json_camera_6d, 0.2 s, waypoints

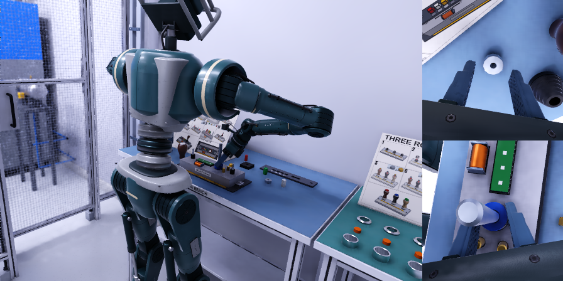R 35 94 1265, -58 70 41, 34 -26 91, 34. L -207 11 1525, -7 95 30, 2 30 -95, 45. Base. Camera 540, 8 -95 -30
{"right": {"position": [0.035, 0.094, 1.265], "rotation": [-0.741, -0.666, 0.087, 0.336, -0.255, 0.907], "gripper": 0.034}, "left": {"position": [-0.207, 0.011, 1.525], "rotation": [0.997, 0.057, 0.042, 0.024, 0.298, -0.954], "gripper": 0.045}, "base": [0.000, 0.000, 0.000]}

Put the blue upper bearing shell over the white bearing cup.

{"right": {"position": [0.035, 0.099, 1.266], "rotation": [-0.741, -0.666, 0.087, 0.336, -0.256, 0.907], "gripper": 0.001}, "left": {"position": [-0.207, 0.011, 1.525], "rotation": [0.997, 0.057, 0.042, 0.024, 0.298, -0.954], "gripper": 0.045}, "base": [0.000, 0.000, 0.000]}
